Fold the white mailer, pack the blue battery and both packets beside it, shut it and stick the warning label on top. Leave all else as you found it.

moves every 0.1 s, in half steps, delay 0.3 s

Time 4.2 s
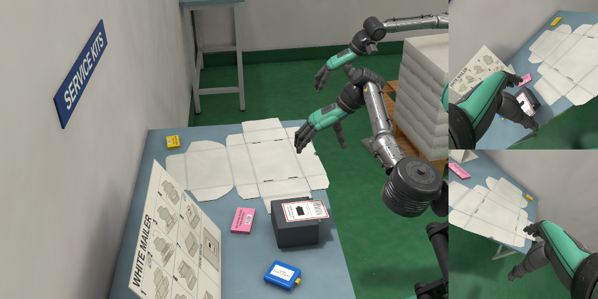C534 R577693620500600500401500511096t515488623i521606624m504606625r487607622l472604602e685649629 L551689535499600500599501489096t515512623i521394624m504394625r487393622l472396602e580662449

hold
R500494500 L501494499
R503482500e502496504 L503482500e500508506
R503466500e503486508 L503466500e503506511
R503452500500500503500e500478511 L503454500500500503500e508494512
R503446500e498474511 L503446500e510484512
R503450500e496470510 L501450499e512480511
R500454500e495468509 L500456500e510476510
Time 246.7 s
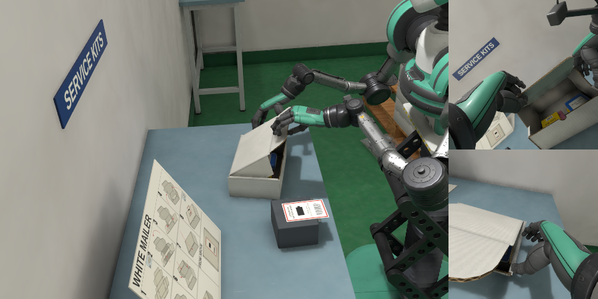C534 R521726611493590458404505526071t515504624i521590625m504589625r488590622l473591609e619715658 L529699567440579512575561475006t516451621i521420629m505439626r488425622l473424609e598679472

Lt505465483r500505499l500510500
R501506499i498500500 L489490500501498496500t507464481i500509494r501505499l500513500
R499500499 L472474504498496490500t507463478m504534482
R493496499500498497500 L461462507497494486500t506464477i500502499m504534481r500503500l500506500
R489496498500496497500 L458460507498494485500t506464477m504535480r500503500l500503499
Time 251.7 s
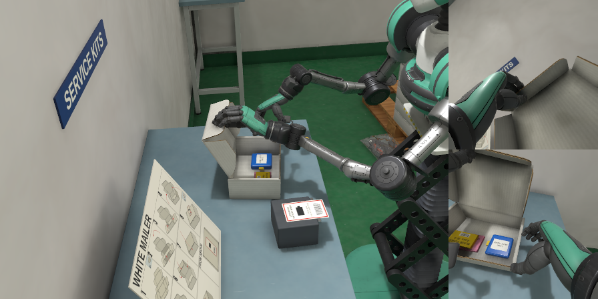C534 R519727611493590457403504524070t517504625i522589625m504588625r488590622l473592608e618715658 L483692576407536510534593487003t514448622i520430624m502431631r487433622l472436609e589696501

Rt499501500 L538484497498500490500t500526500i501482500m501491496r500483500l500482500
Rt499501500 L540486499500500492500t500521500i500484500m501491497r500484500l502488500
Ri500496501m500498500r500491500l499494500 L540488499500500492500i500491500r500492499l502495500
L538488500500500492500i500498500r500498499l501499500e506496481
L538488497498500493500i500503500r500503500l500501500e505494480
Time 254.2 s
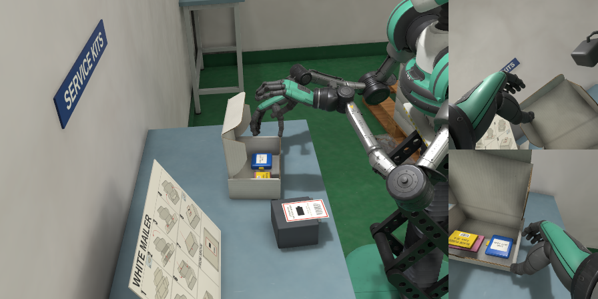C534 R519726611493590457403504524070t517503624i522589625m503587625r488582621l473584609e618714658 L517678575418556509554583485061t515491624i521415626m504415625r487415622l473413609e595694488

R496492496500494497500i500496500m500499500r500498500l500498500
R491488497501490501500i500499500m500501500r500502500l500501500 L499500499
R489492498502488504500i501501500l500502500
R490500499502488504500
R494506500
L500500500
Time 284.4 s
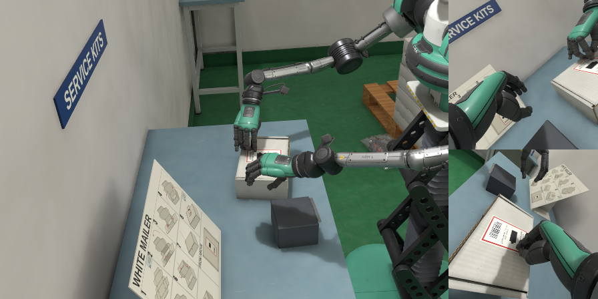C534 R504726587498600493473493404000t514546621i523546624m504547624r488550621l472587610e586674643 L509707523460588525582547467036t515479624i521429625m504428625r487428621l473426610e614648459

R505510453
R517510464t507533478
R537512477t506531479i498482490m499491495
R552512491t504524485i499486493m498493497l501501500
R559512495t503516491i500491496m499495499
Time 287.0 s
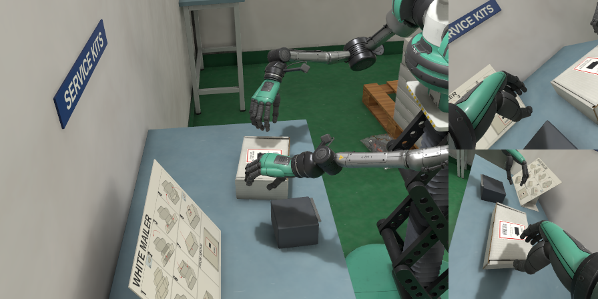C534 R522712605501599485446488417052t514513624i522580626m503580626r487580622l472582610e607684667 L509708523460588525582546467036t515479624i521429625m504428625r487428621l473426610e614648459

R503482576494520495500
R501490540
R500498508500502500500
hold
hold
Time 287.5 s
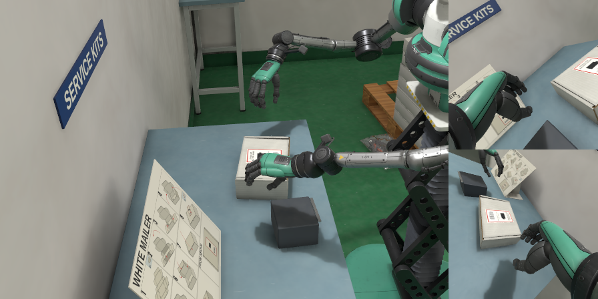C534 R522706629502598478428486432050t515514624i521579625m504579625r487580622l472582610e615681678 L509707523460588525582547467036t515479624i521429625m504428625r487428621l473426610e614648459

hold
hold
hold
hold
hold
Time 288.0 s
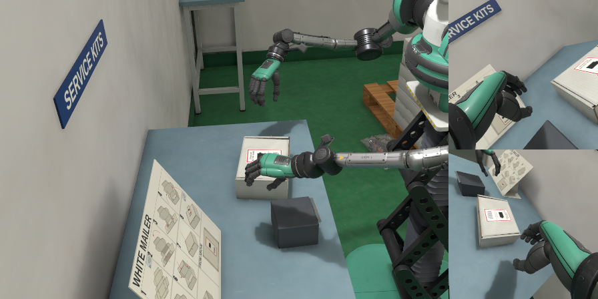C534 R522706630502598478428486432050t515514624i521579625m504579625r487580622l472582610e616681679 L509708523460588525582546467036t515479624i521429625m504428625r487428621l473426610e614648459

hold
hold
hold
hold
hold
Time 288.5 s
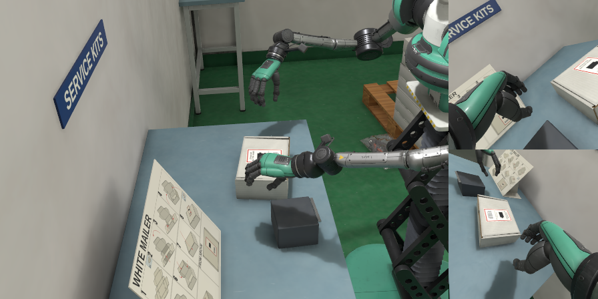C534 R522706630502598478428486432050t515514624i521579625m504579625r487580622l472582610e616681679 L509708523460588525582546467036t515479624i521429625m504428625r487428621l473426610e614648459

hold
hold
hold
hold
hold
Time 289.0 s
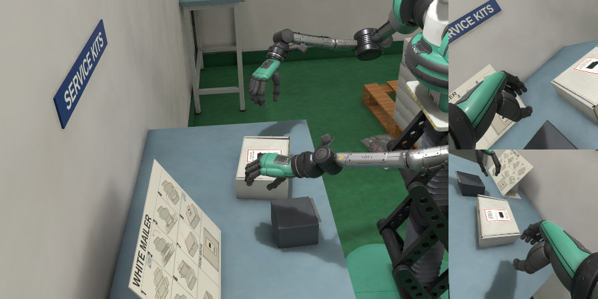C534 R522706630502598478428486432050t515514624i521579625m504579625r487580622l472582610e616681679 L509708523460588525582546467036t515479624i521429625m504428625r487428621l473426610e614648459

done
